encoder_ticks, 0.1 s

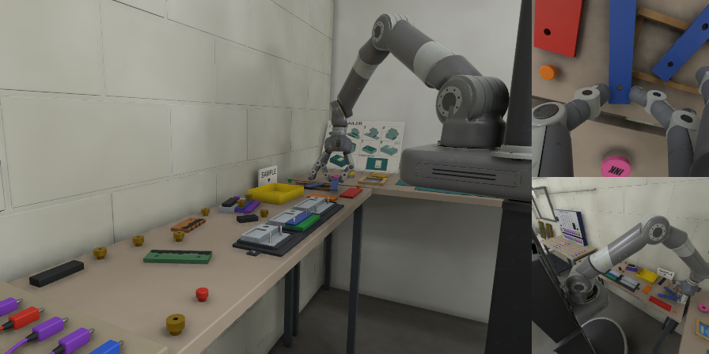R joints 33 49 -2 82 -10 63 -82, 588 -328 842, -2 11 -99, 89 45 3, 21, tips 0 -24 175, 30 97 176, 0 20 178, -30 95 176. Torso joints 737. Base. Camera -129 963 1085, 64 -75 -17, -76 -65 1
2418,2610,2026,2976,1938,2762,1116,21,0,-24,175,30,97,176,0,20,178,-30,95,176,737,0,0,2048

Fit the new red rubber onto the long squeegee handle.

2420,2613,2024,2972,1945,2767,1129,7,0,-7,169,30,95,176,0,-5,167,-30,94,177,737,0,0,2048
